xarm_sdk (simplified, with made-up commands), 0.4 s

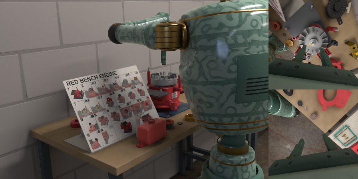R 467 -405 1111, 0 0 -100, 100 -10 0, 64. L 477 106 1019, 0 0 -100, 95 -30 0, 48. Base. Camera -992 683 1263, 94 -26 -24, -28 -96 -5
right.set_servo_cartesian([467.3, -404.6, 1110.5, -180.0, 0.2, 84.4])
right.set_gripper_position(495)
left.set_servo_cartesian([476.8, 105.7, 1019.0, 180.0, -0.1, 72.6])
left.set_gripper_position(368)
base.move(0.0, 0.0, 0.0)

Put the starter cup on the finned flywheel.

right.set_servo_cartesian([467.2, -404.4, 1110.8, -180.0, 0.2, 84.4])
left.set_servo_cartesian([476.8, 106.2, 1018.8, 180.0, -0.1, 72.6])
base.move(-2.2, -4.4, 0.8)
